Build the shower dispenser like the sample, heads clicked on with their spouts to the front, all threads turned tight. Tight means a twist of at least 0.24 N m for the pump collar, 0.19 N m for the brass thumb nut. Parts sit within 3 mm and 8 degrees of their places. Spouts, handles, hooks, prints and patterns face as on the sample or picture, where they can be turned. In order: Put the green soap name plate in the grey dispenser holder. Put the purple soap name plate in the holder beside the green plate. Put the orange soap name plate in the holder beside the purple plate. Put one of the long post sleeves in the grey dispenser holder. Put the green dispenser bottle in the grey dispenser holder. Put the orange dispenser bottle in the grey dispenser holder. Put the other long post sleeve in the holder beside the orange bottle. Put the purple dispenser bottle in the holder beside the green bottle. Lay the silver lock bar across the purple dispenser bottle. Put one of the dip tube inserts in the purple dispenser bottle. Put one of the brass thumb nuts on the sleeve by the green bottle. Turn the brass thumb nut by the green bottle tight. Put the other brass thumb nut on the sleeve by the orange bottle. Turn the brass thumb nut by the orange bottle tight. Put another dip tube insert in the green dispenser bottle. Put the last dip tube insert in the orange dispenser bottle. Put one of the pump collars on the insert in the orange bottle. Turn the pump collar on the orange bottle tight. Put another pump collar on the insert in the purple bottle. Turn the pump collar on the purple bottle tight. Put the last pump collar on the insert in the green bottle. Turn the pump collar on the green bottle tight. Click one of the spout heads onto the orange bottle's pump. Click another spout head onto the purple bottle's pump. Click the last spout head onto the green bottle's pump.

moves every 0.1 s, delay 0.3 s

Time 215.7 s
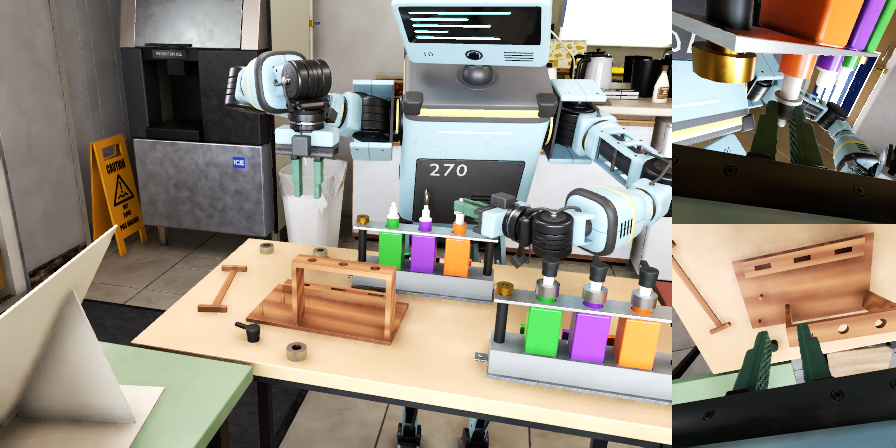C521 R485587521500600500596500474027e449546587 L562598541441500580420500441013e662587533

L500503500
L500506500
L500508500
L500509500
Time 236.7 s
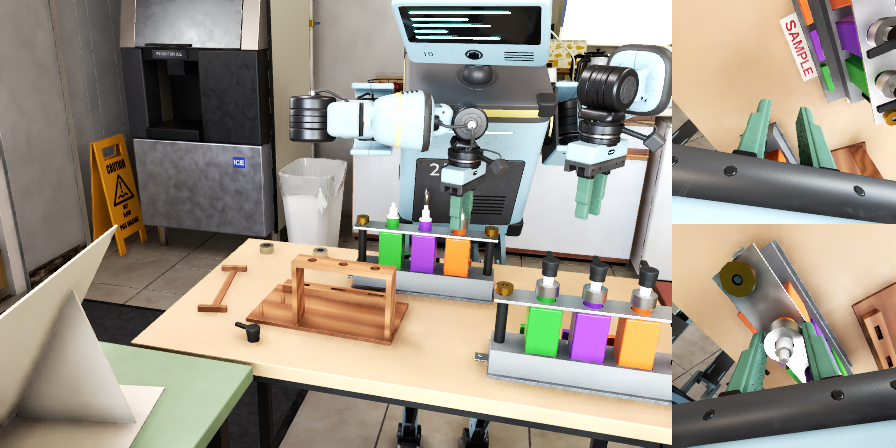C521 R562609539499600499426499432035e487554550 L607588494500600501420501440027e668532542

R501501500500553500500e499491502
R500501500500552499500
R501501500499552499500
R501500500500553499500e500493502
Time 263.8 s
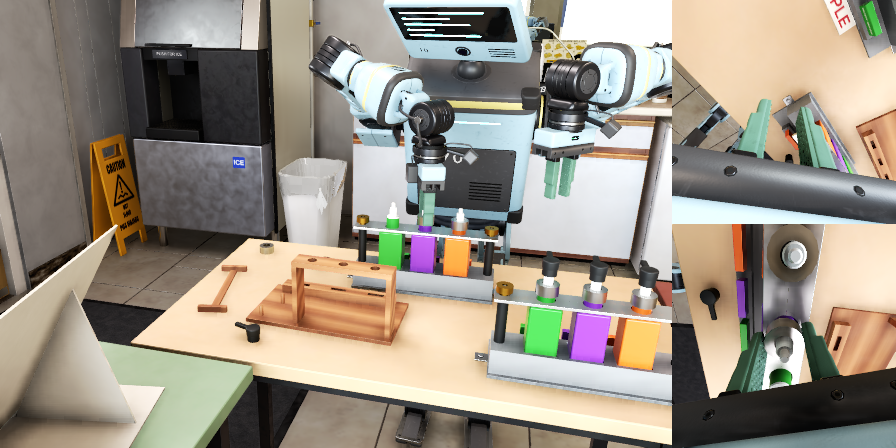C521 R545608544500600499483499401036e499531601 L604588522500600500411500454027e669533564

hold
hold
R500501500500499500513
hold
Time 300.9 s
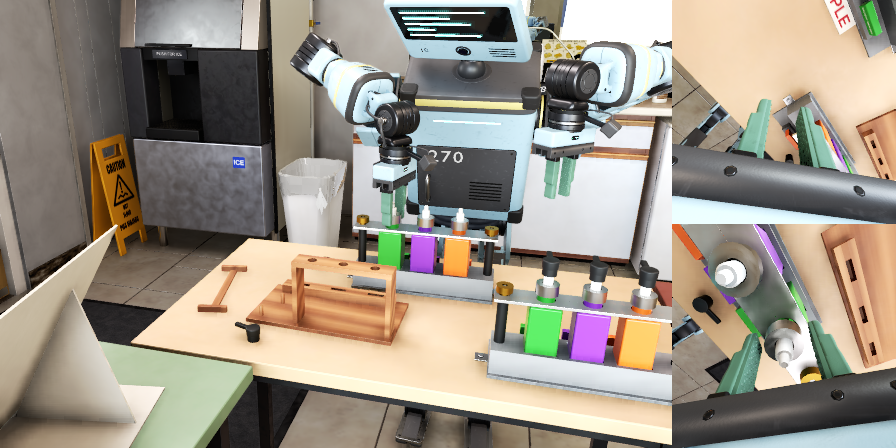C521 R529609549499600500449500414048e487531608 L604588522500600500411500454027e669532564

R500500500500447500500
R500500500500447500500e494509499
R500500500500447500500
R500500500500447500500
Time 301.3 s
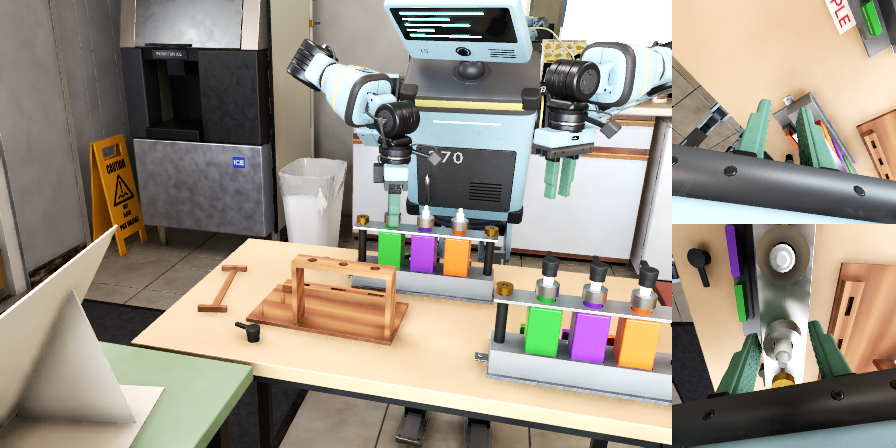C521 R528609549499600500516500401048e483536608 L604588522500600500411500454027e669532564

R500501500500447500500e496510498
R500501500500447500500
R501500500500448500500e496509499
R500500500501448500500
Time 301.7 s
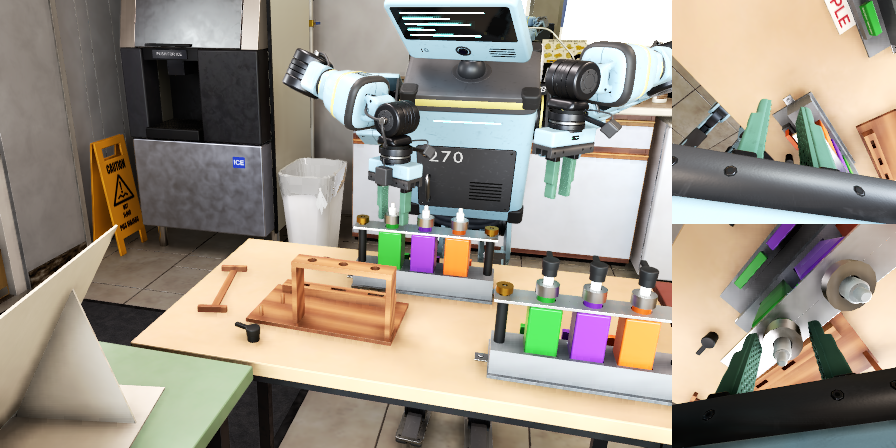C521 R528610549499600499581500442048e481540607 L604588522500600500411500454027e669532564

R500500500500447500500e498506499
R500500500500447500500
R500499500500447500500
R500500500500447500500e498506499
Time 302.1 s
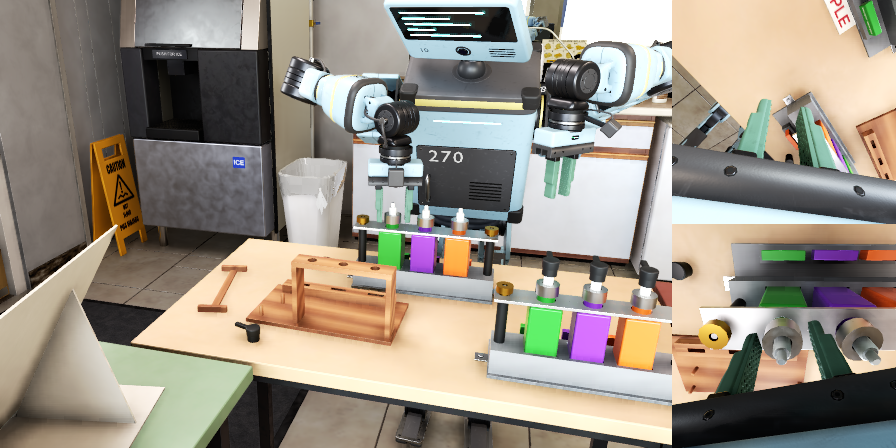C521 R529610549500600500599500516048e480544607 L604588522500600500411500454027e669532564

R500501500500447500500
R500500500500447500500
R500501500500451500500e499505499
R500500499500470500500
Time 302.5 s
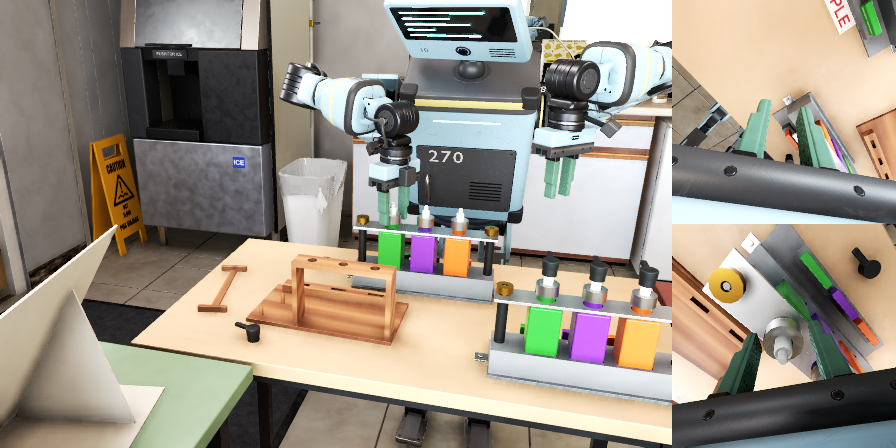C521 R529609549500600500557501582048e479547606 L604588522500600500411500454027e669532564

R500500500500489500500
hold
hold
R500500500500500500484
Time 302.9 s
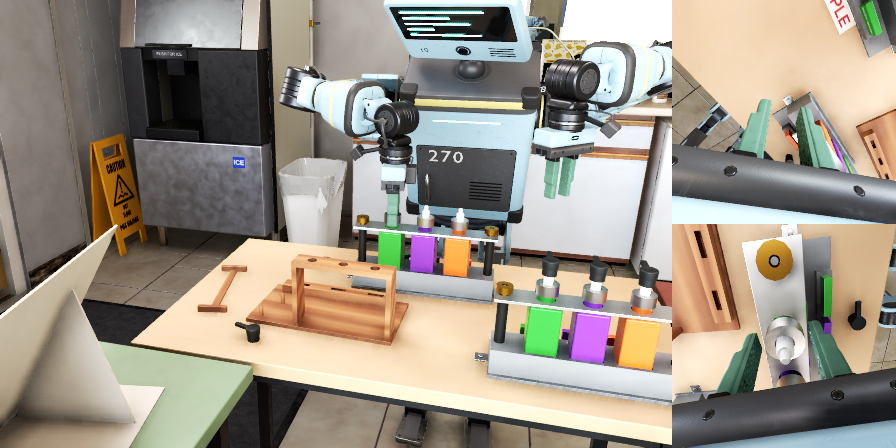C521 R529610549500600500514500599048e478548606 L604588522500600500411500454027e669532564

hold
hold
hold
hold
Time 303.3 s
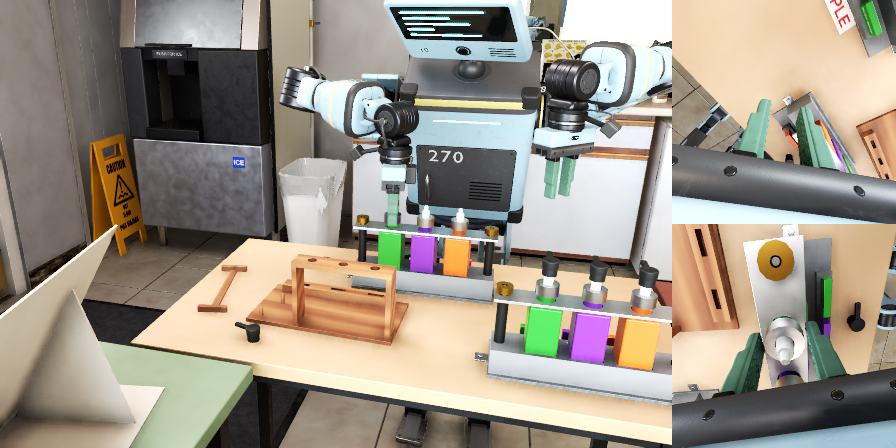C521 R528610549500600500514500599036e478548606 L604588522500600500411500454027e669532564

R500500500500500500496
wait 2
R500500500500524501500
R500500500500547501500
R500500500500556500500e502493501
R500500500500556500500
R500500500500557500500e502491502
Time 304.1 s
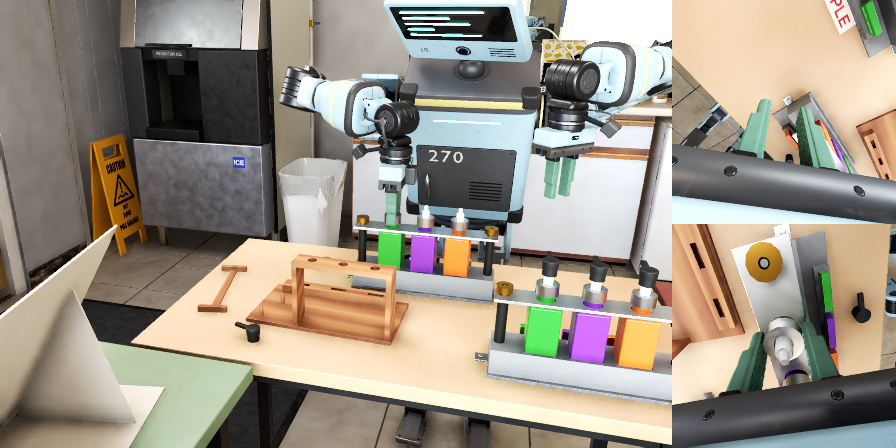C521 R529610549499600500546501589035e478548606 L604588522500600500411500454027e669532564

R500500500500557500500
R500500500500558500500e504490501
R500500500500559500500
R500500501500560500500e505489501
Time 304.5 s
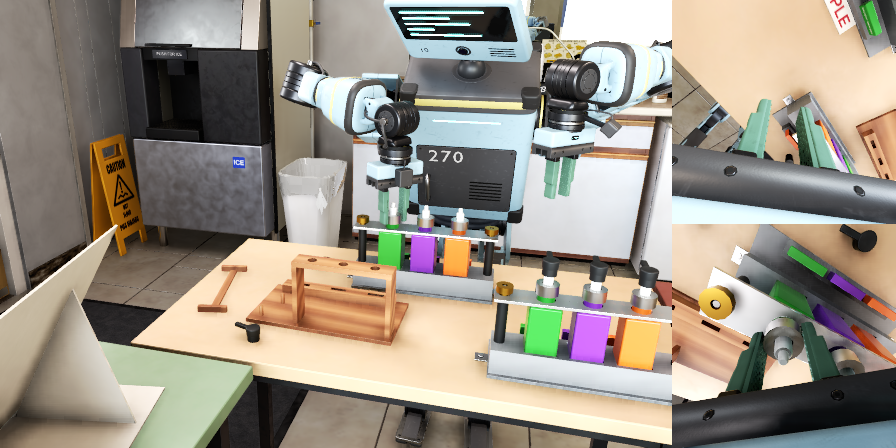C521 R528610548499600500596501527036e480545606 L604588522500600500411500454027e669532564

R501500501500556500500
R501500500500536500500
R501500500500516500500
hold
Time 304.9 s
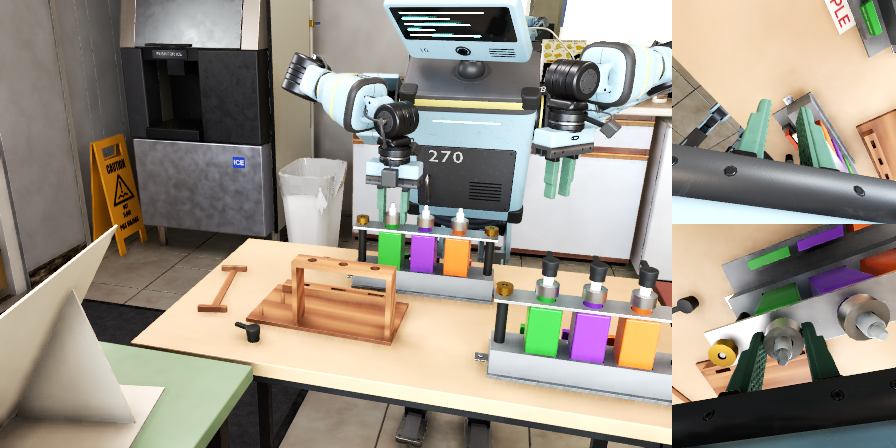C521 R528610549499600500586500448036e481540607 L604588522500600500411500454027e669532564

hold
R500500499500502500513
hold
hold
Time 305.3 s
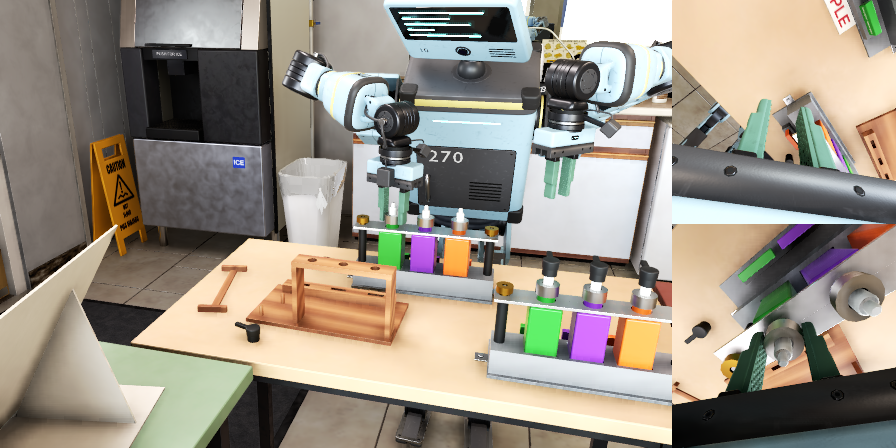C521 R528610549499600500579501438036e481540607 L604588522500600500411500454027e669532564

R500500500
hold
hold
R500494500 L504500499
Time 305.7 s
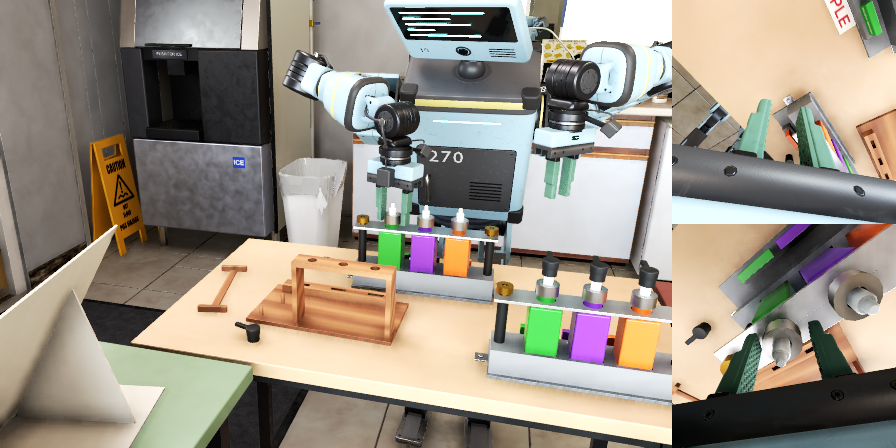C521 R528610549499600500578501437049e482540607 L604588522500600500411500454027e669532564

R500488500500500500503 L508500497
R500479500 L515500495
R500472500500499500500 L520500494
R502471502500493500500e503486505 L521500494
R504475504500486500500 L518500495
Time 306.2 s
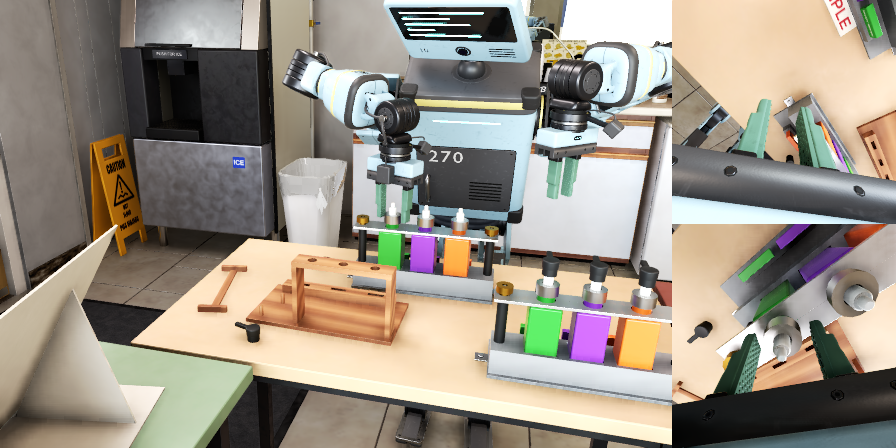C521 R528606549499600500578501437052e482538608 L606588521500600500411500454027e671533565

R509487510500476500500 L513500496
R513498516500468500500 L508500498
R517507521500463500500e497503501 L503500499
R520512523500462500500e498505499
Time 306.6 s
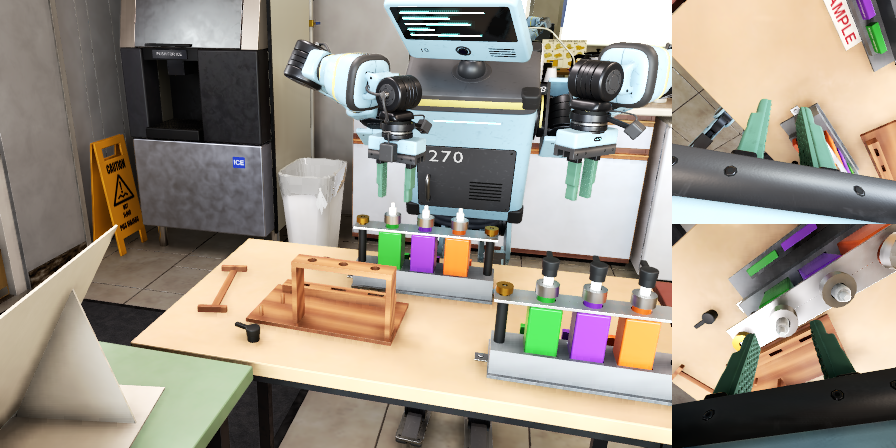C521 R530595550499600500586500449052e482534610 L615588519500600500411500454027e677534566

R522516524500462500500e499507497 L500500500
R522519525501462500500e499508496
R521522524501462500500e500511494
R519525522500462500500e501512493
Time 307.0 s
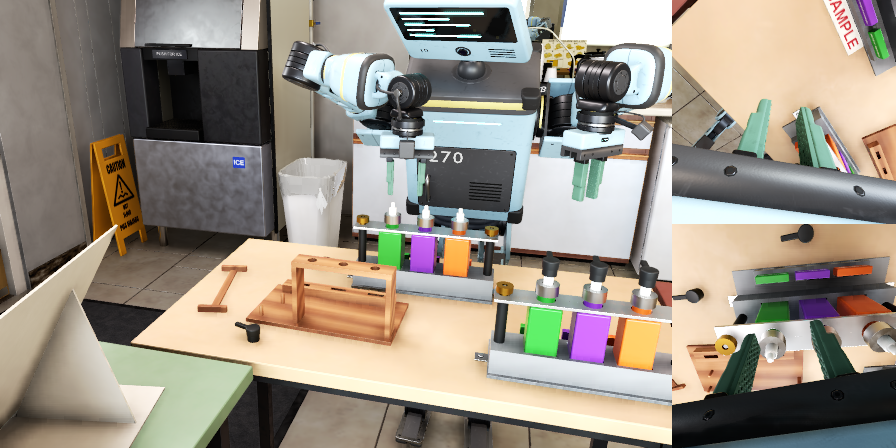C521 R538599559499600499600501502052e481536610 L616588518500600500411500454027e677534566

R517529520500463499500
R515531518500463499500
R513533514500464500500
R510534511500467500500e506518490
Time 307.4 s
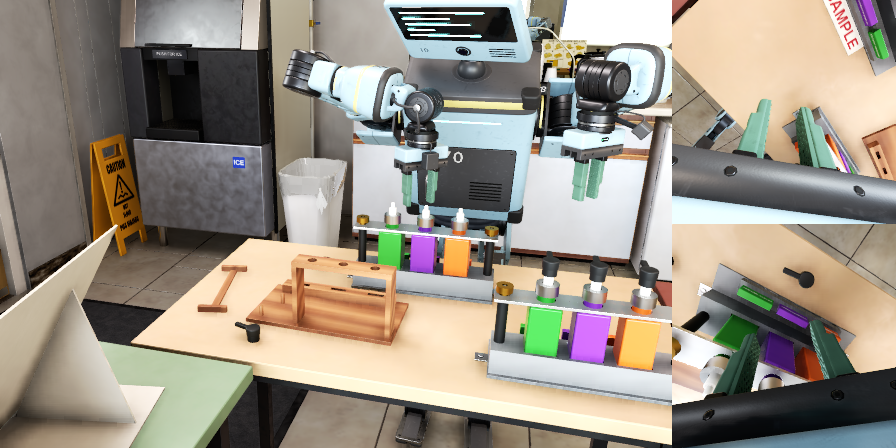C521 R546609569499600499583501556052e481542606 L616588518500600500411500454027e677534566

R506533507500471500500
R503529505500476500500
R502524503500482500500
R501519501500486500500
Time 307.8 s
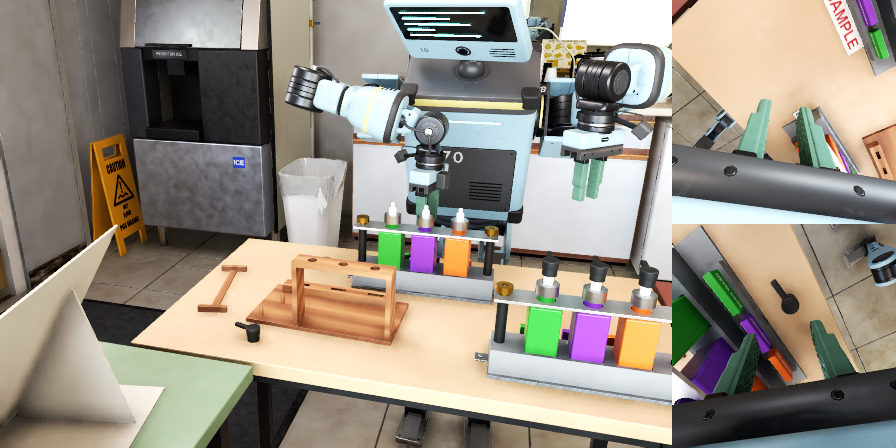C521 R551623575499600499544501590052e483550602 L616588518500600500411500454027e677534566

R500514500500491500500
R500510500500496500500
hold
R500501500
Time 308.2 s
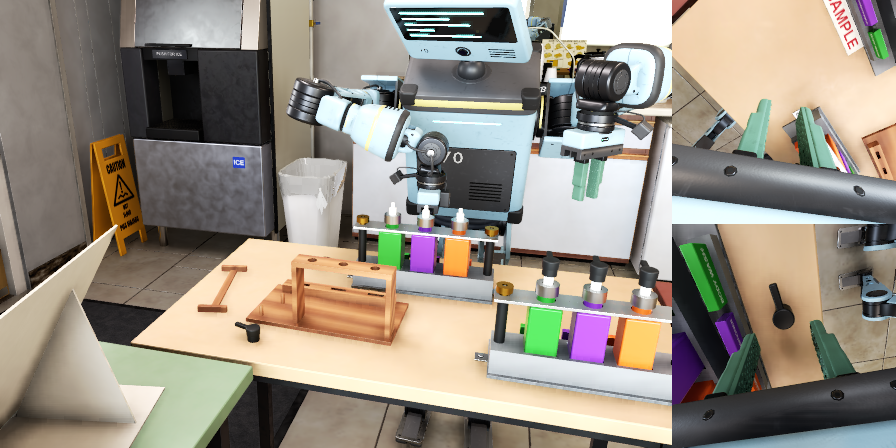C521 R552633575499600499519501598052e483556601 L616588518500600500411500454027e677534566

R500500500500500500500
hold
R500501500
R500504500
R500508500
R499514500
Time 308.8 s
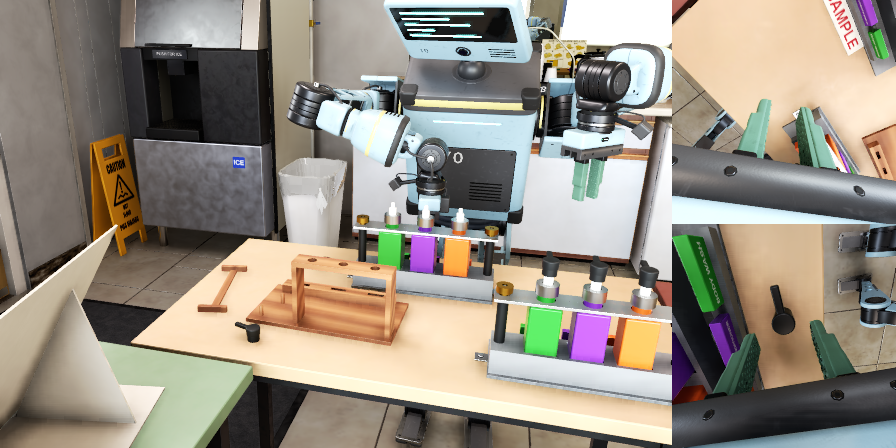C521 R552635575499600500517501598052e483557600 L616588518500600500411500454027e677534566

R499519500e501507498
R500519500
R500516500
R500511500
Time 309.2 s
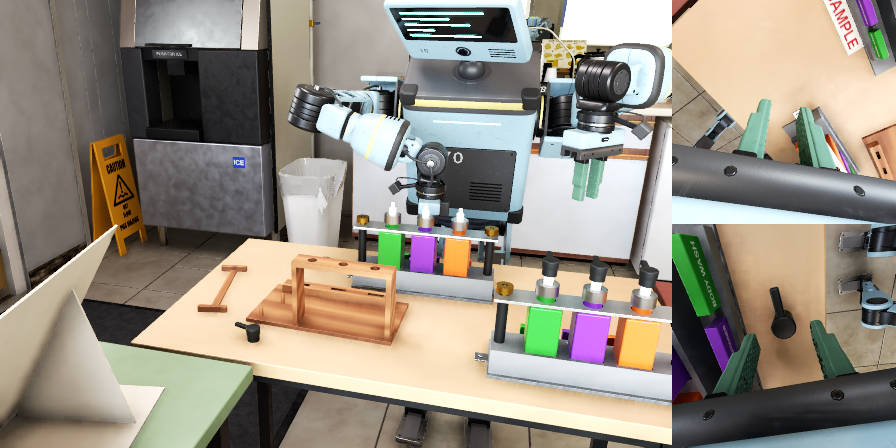C521 R552639575499600500518500598052e484560600 L616588518500600500411500454027e677534566

R500507500
hold
hold
hold
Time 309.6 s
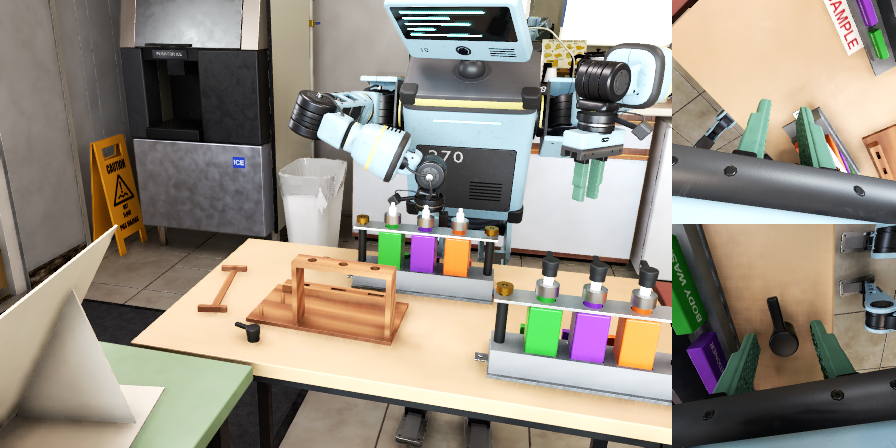C521 R552645575499600500518500598052e485563599 L616588518500600500411500454027e677534566

R500500500500500500460
R500500500500500500460
R500500500500500500460
R500500500500500500469
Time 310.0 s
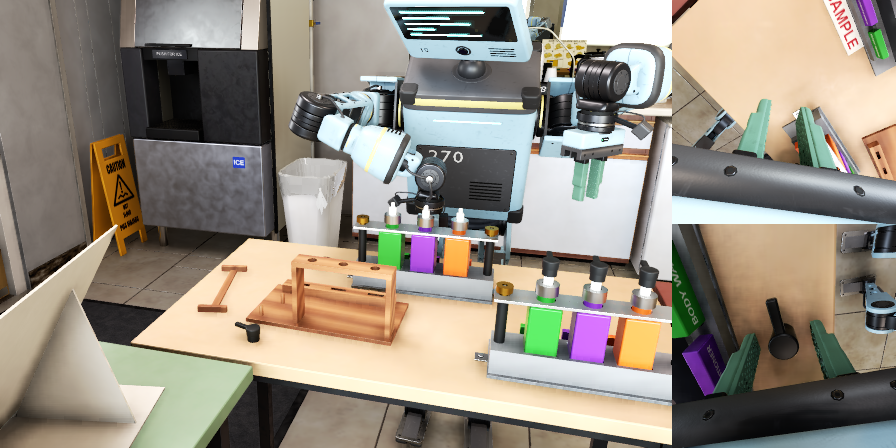C521 R552646575499600500518501598046e485563599 L616588518500600500411500454027e677534566

hold
hold
hold
hold
R500495500
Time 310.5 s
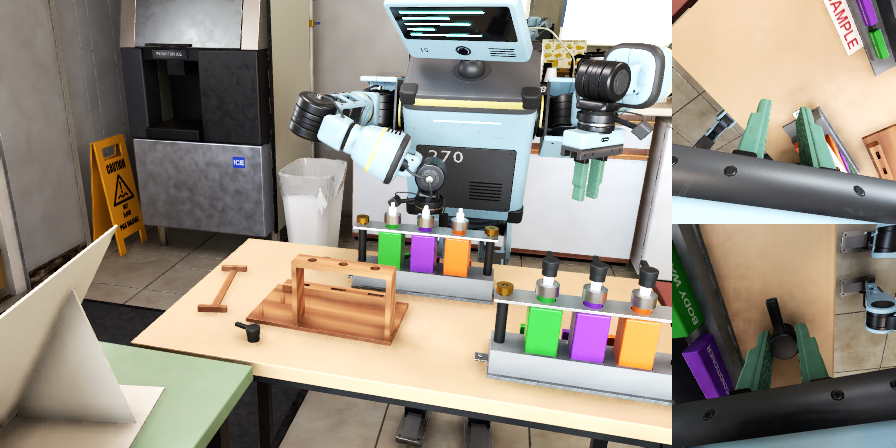C521 R552646575499600500518501598024e485563599 L616588518500600500411500454027e677534566

R500488500500502500500
R500479499500507500500
R501472498500513500500
R502463494500520500500e499478503
R503457489500526500500e502474504
R505454483501530500500e507474502
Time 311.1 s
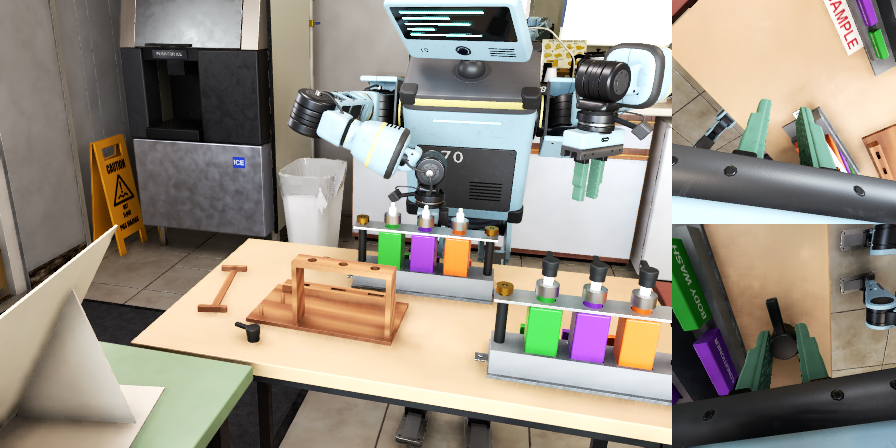C521 R552640575499600499525501597024e484559600 L616588518500600500411500454027e677534566

R507454478501532500500e511476500
R508456473500534500500e515478498
R509459469500535500500e519478497
R510462465500535500500
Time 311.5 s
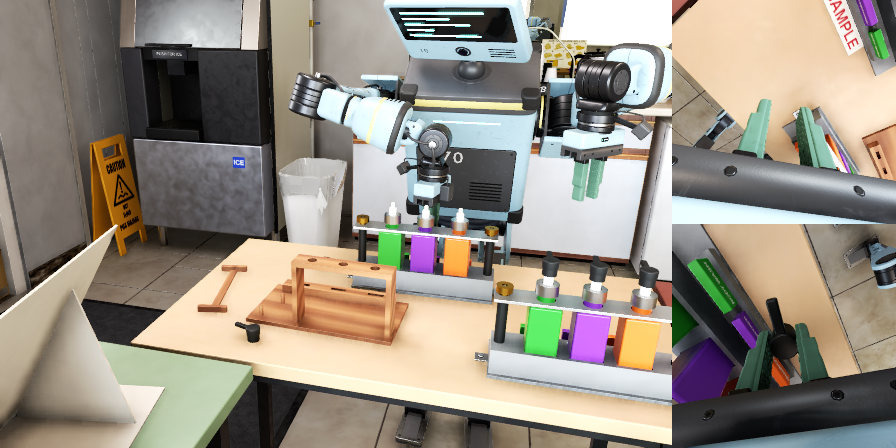C521 R553621570500600500561500580024e486548601 L616588518500600500411500454027e677534566

R511464463500535500500
R510470465500534500500
R509475468500532501500
R508482473499529501500e526491495
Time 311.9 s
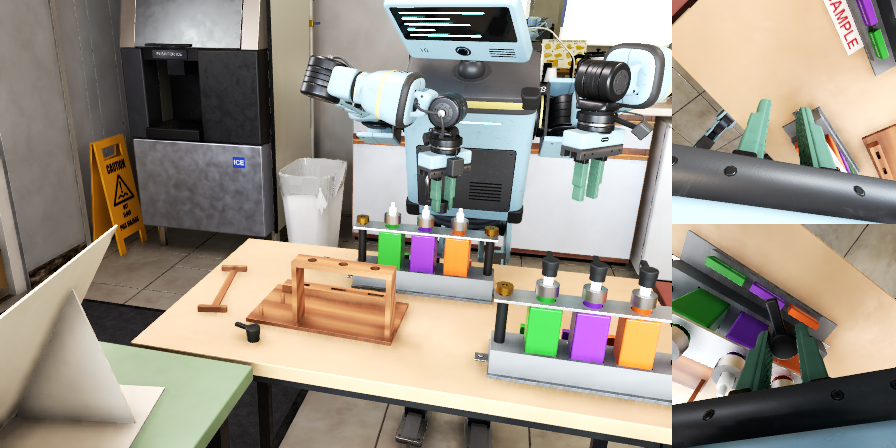C521 R557603556500600500592500538024e496540599 L616588518500600500411500454027e677534566

R507489477499525500500e522492497
R504499484499521500500e515499496
R502505490500516500500e508503497
R501509495500509500500
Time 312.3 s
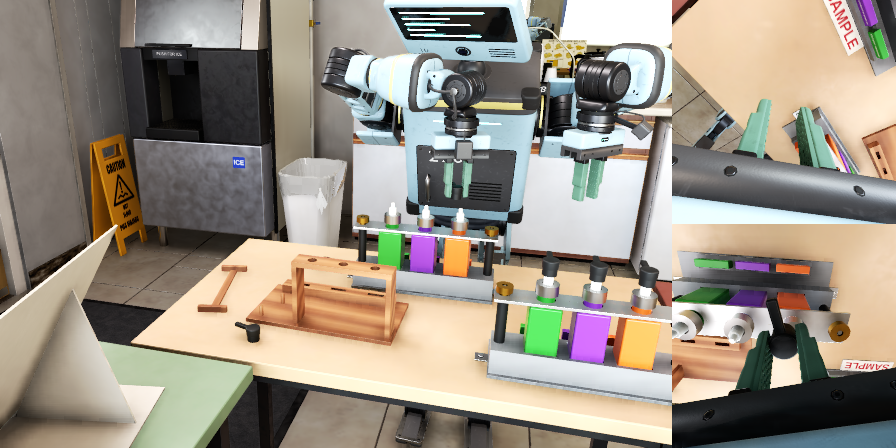C521 R561593543499600500600501493024e507536596 L616588518500600500411500454027e677534566

R501508498
R500506500
R500502500500500500500
hold
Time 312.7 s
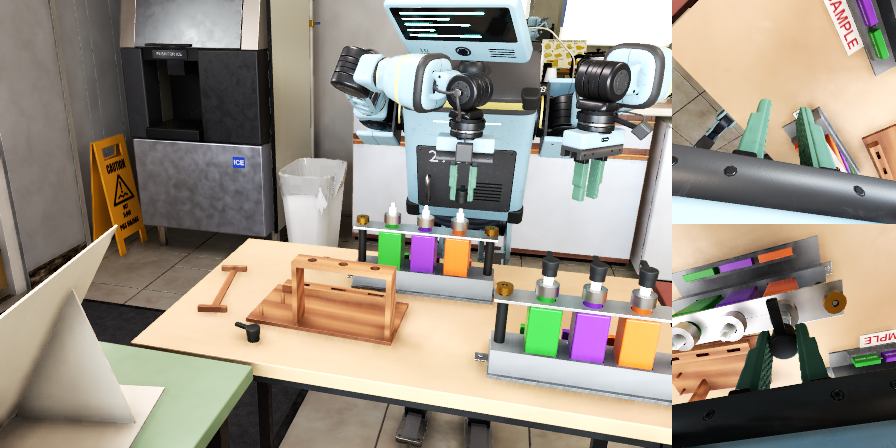C521 R562595539500600500596500473024e510538595 L616588518500600500411500454027e677534566

hold
R500503501
R500506501
R500507501
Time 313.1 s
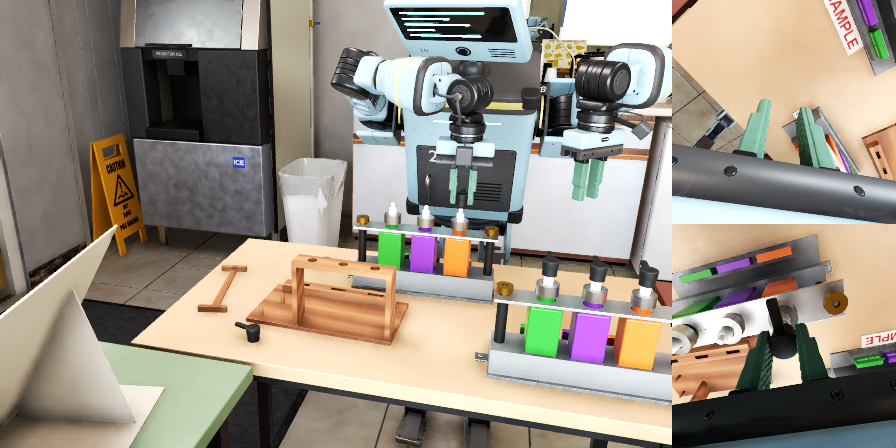C521 R562596539499600500596501473024e510538595 L616588518500600500411500454027e677534566

R500507500
R500506500
R500507500
hold
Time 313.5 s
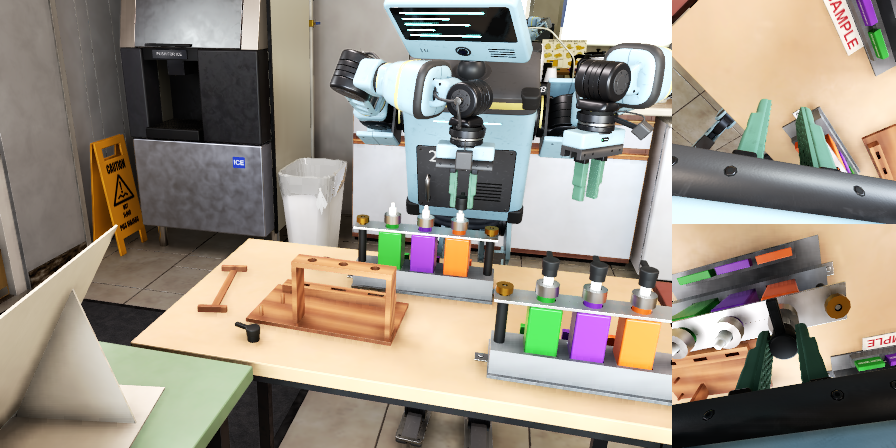C521 R562599539500600500596500473024e509539594 L616588518500600500411500454027e677534566

hold
R500508500
R500512500
R500514501
R500516501
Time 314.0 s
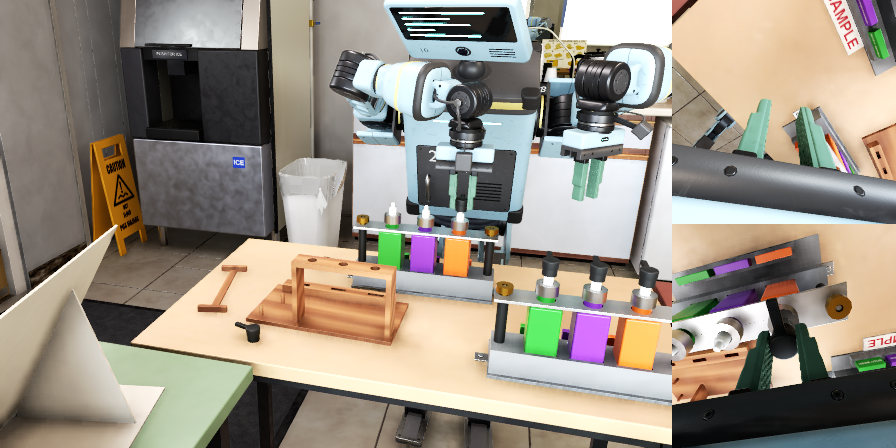C521 R562599539500600499596500473024e509540594 L616588519500600500411500454027e677534566

hold
hold
R500509500
R500505500
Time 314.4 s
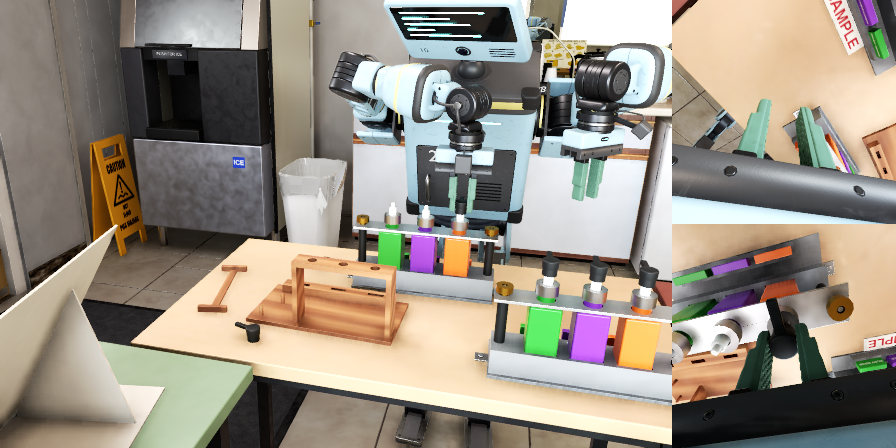C521 R562600539500600499596500473024e509540594 L616588519500600500411500454027e677534566

R500502501
R500499501
R500498500
hold
hold
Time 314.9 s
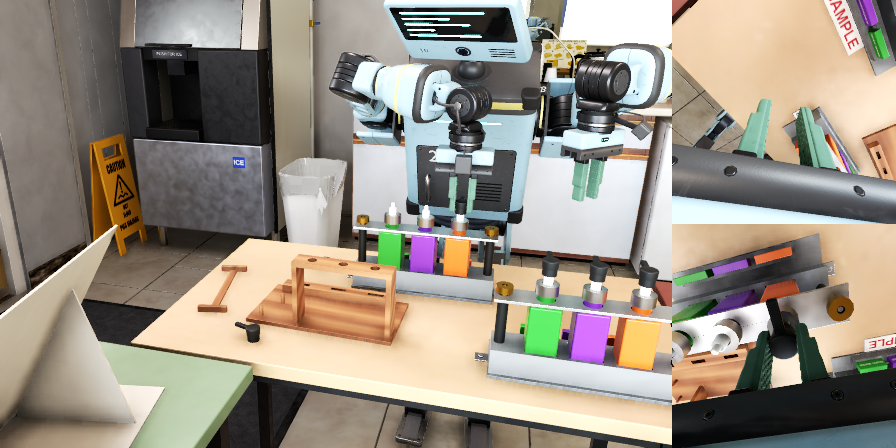C521 R562600539499600500596500473024e509540594 L616588518500600500411500454027e677534566

R501498500500500500515
hold
R500499501
hold
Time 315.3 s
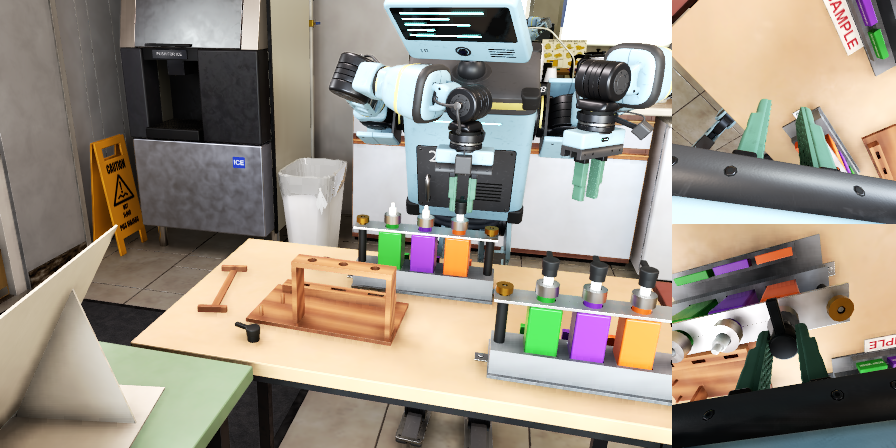C521 R562600539499600500596500473024e509540594 L616588518500600500411500454027e677534566

hold
hold
R500495500500500500512
R500489500
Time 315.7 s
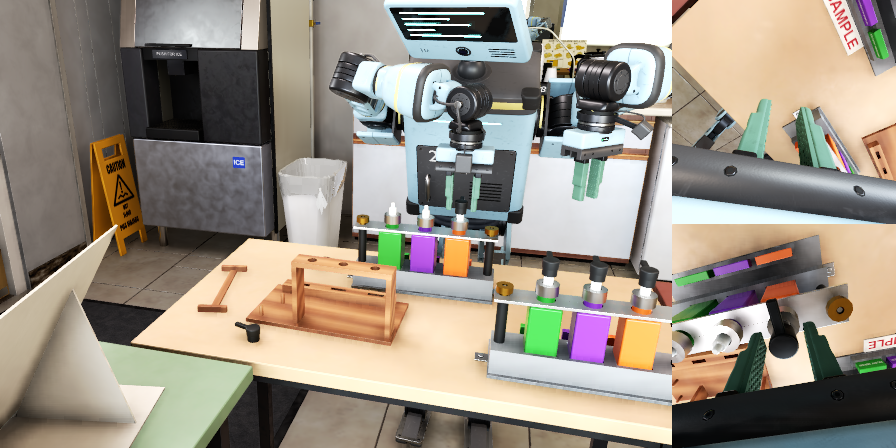C521 R562600539500600500596500473039e509540594 L616588518500600500411500454027e677534566

R500481500500499500500e503489504
R497477501500496500500
R488481505500490500500
R476490510500485500500
R465498514500481500500
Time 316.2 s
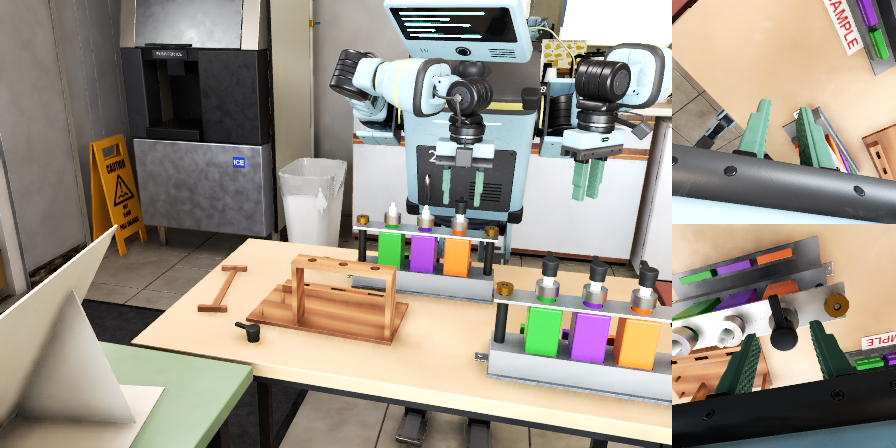C521 R562594539500600500597500475051e509537595 L616588518500600500411500454027e677534566

R458502518500478500500e458500517
R454506520500477500500e455502521
R453508521500477500500e456505523
R452511520501477500500
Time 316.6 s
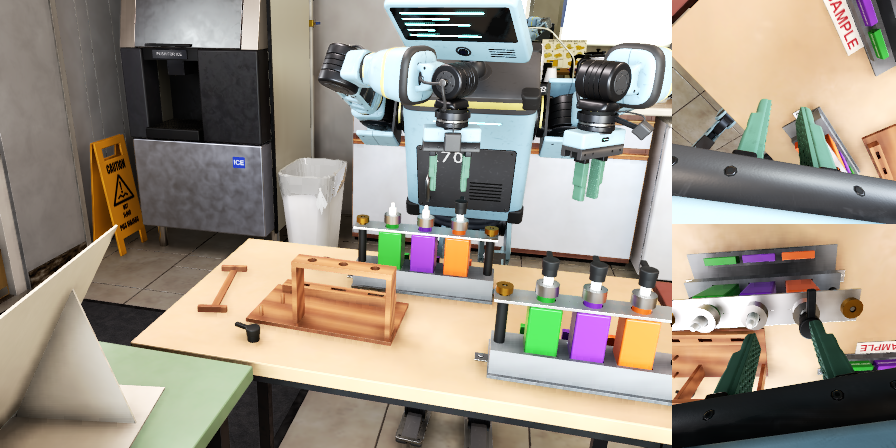C521 R551590544500600499600500499051e495536601 L616588518500600500411500454027e677534566

R453511520501477500500
R454513520500477500500
R454515520500477501500e466511529
R455519519500477501500
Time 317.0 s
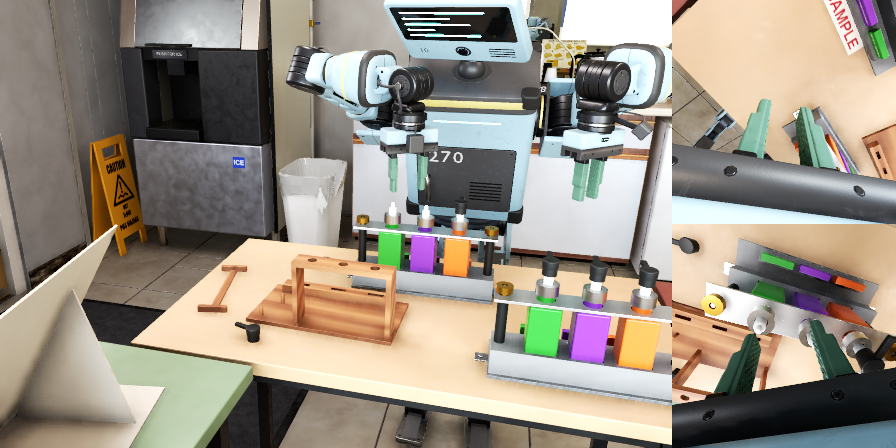C521 R530594553500600500594500533051e476540611 L616588518500600500411500454027e677534566

R457522518500476500500
R460528517501475500500
R464532515501475500500
R470537513500476500500e483520521
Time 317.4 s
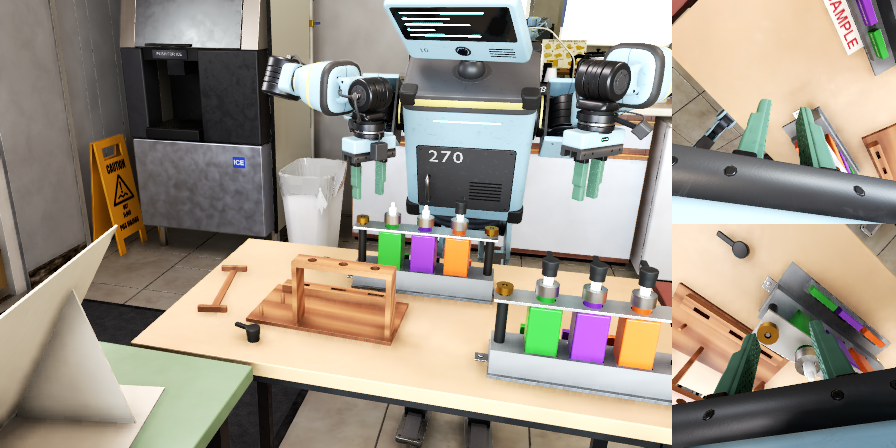C521 R511601562500600499577501563051e462547624 L616588518500600500411500454027e677534566

R475540511500478500500e487518517
R483539508500481501500e492516510
R489536505500484501500e495514504
R495530502500488500500
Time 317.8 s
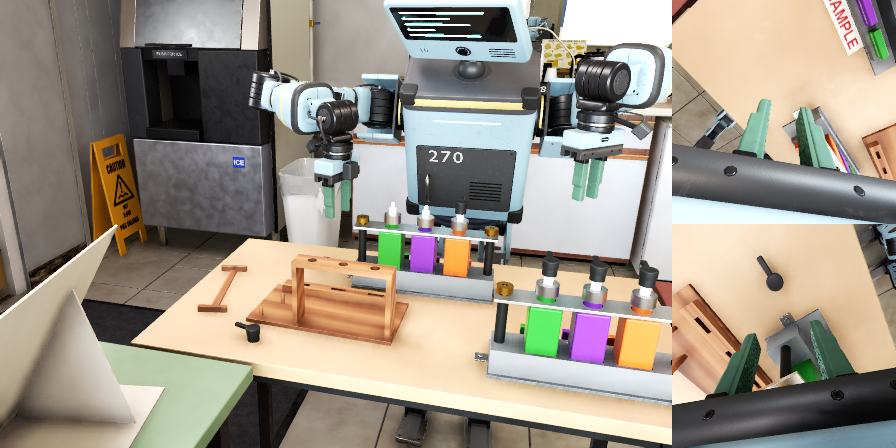C521 R496616568500600500550500587051e454556633 L616588518500600500411500454027e677534566

R498523500499492500500
R499517501500495500500
R500511500
hold
